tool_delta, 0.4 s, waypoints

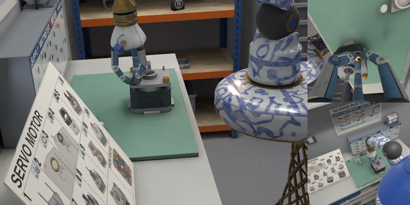R -78 466 1133, 5 100 3, -75 2 66, 12, tips 0 -14 147, 13 6 146, -14 5 147. Base. Camera 583, -2 43 90, 100 5 0

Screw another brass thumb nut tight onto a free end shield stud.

R499501502499501608488t500509496i488499495m513497495 B500500500
